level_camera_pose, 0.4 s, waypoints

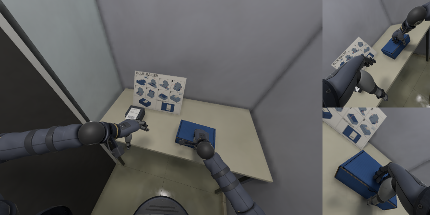R 212 657 348, 6 98 20, 25 -20 95, 54, tips 11 -5 124, 21 68 125, 7 61 122, -13 63 121, -28 79 109. L -110 495 271, 13 99 7, -66 14 -74, 96, tips 15 12 123, 21 -106 124, 4 -107 125, -13 -107 121, -28 -105 102. Base. Camera 747, 0 73 69, 100 0 0
R553664337506598520525480595054t500500500i500500500m500500500r500500500l500500500 L473624318513599507434514426096t500500500i500500500m500500500r500500500l500500500 B500500500

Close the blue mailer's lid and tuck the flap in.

R553668337504599515525484595056i499499500m497505503l501501500
